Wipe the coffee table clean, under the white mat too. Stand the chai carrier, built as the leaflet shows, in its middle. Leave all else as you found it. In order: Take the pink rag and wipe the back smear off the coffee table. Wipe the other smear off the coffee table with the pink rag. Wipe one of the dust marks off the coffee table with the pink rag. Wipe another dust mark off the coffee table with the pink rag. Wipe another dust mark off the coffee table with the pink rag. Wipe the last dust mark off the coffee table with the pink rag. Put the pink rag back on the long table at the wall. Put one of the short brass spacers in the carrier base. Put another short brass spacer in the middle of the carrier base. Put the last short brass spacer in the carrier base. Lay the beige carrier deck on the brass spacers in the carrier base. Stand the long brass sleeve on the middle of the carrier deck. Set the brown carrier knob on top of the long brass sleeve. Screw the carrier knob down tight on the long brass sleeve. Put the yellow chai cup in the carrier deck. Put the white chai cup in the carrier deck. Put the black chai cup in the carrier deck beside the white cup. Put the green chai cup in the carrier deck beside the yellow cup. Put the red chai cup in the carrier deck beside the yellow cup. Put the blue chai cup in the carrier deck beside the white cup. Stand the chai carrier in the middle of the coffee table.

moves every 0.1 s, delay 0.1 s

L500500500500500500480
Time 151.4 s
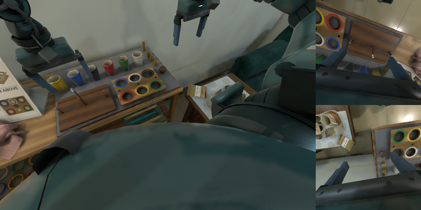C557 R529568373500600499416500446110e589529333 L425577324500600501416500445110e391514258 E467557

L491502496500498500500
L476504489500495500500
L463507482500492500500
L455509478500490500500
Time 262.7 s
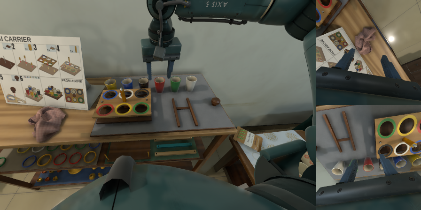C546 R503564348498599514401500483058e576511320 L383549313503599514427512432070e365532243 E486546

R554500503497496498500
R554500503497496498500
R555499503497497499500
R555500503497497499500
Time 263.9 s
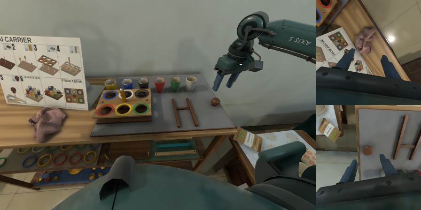C546 R565581350500600500405500468058e615531296 L383550313503599514427512432070e365532242 E486546

R500519500
hold
R500500500
hold
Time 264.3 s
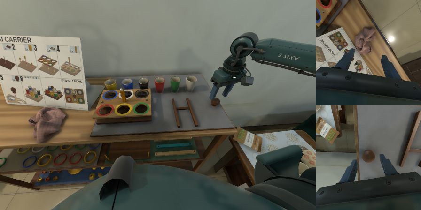C546 R565591350500600500405500468058e616534296 L383550313503599514427511432070e365532242 E486546

R500501500
R499508500
R499516500
R500518501
R500516501500500500460
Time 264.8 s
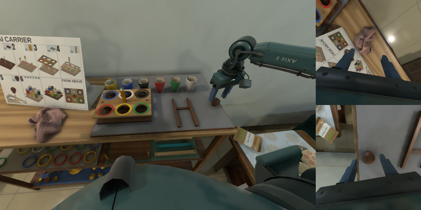C546 R565595350500600500405500468058e616535296 L383550313503599514427511432070e365532242 E486546

R500511500500500500460
R500506500500500500460
R500502500500500500460
R500501500500500500462
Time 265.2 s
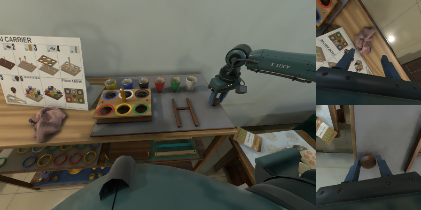C546 R565600351500600500405500468038e615536296 L383550313503599514427511432070e365532242 E486546

hold
hold
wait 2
R500484500e500494499
R499466500e500488498
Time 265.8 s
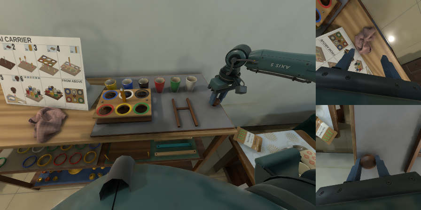C546 R565599350500600500405500468036e615536296 L383550313503599514427511432070e365532242 E486546

R494454500
R487453500
R473458500
R461469500
